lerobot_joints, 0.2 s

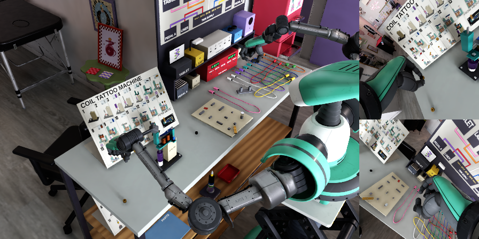R joints -16 115 46 111 103 -67 30, 476 -263 1199, 0 1 -100, 98 18 0, 5, tips 18 33 106, 18 62 108, 7 43 74, -10 40 66, -21 39 60. L joints 65 66 -42 83 77 -68 -3, 587 421 1047, 4 -1 -100, -98 20 -4, 2, tips 15 -35 125, 16 -59 126, 6 -44 68, -10 -41 60, -21 -40 55. Torso joints 275. Base. Camera -125 922 1950, 50 -58 -65, -76 -65 0
{"right_j1.pos": -16.5, "right_j2.pos": 115.3, "right_j3.pos": 45.7, "right_j4.pos": 110.9, "right_j5.pos": 102.7, "right_j6.pos": -67.4, "right_j7.pos": 29.8, "right_grip.pos": 5, "right_thumb_x.pos": 17.6, "right_thumb_y.pos": 32.8, "right_thumb_z.pos": 105.9, "right_index_x.pos": 18.2, "right_index_y.pos": 61.5, "right_index_z.pos": 107.6, "right_middle_x.pos": 6.6, "right_middle_y.pos": 43.2, "right_middle_z.pos": 73.8, "right_ring_x.pos": -10.0, "right_ring_y.pos": 40.0, "right_ring_z.pos": 65.9, "right_little_x.pos": -21.4, "right_little_y.pos": 39.0, "right_little_z.pos": 59.7, "left_j1.pos": 64.9, "left_j2.pos": 66.4, "left_j3.pos": -41.9, "left_j4.pos": 82.8, "left_j5.pos": 77.2, "left_j6.pos": -68.3, "left_j7.pos": -2.7, "left_grip.pos": 2, "left_thumb_x.pos": 15.3, "left_thumb_y.pos": -34.8, "left_thumb_z.pos": 124.7, "left_index_x.pos": 15.7, "left_index_y.pos": -58.9, "left_index_z.pos": 125.6, "left_middle_x.pos": 6.4, "left_middle_y.pos": -43.8, "left_middle_z.pos": 67.6, "left_ring_x.pos": -9.6, "left_ring_y.pos": -40.9, "left_ring_z.pos": 60.2, "left_little_x.pos": -21.4, "left_little_y.pos": -40.5, "left_little_z.pos": 54.5, "t1.pos": 275.0, "forward.pos": 0.0, "left.pos": 0.0, "turn_left.pos": 0.0}

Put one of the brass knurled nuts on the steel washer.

{"right_j1.pos": -16.5, "right_j2.pos": 115.2, "right_j3.pos": 45.7, "right_j4.pos": 110.9, "right_j5.pos": 102.6, "right_j6.pos": -67.4, "right_j7.pos": 29.8, "right_grip.pos": 5, "right_thumb_x.pos": 17.6, "right_thumb_y.pos": 32.4, "right_thumb_z.pos": 106.4, "right_index_x.pos": 17.9, "right_index_y.pos": 61.4, "right_index_z.pos": 108.0, "right_middle_x.pos": 6.6, "right_middle_y.pos": 43.7, "right_middle_z.pos": 73.6, "right_ring_x.pos": -10.1, "right_ring_y.pos": 40.6, "right_ring_z.pos": 65.0, "right_little_x.pos": -20.8, "right_little_y.pos": 39.0, "right_little_z.pos": 59.1, "left_j1.pos": 72.0, "left_j2.pos": 65.1, "left_j3.pos": -43.5, "left_j4.pos": 86.6, "left_j5.pos": 74.2, "left_j6.pos": -75.0, "left_j7.pos": 5.8, "left_grip.pos": 0, "left_thumb_x.pos": 15.8, "left_thumb_y.pos": -44.4, "left_thumb_z.pos": 121.7, "left_index_x.pos": 16.7, "left_index_y.pos": -50.4, "left_index_z.pos": 122.6, "left_middle_x.pos": 6.5, "left_middle_y.pos": -43.8, "left_middle_z.pos": 65.1, "left_ring_x.pos": -10.6, "left_ring_y.pos": -41.9, "left_ring_z.pos": 58.8, "left_little_x.pos": -21.4, "left_little_y.pos": -40.5, "left_little_z.pos": 53.6, "t1.pos": 275.0, "forward.pos": 0.0, "left.pos": 0.0, "turn_left.pos": 0.0}
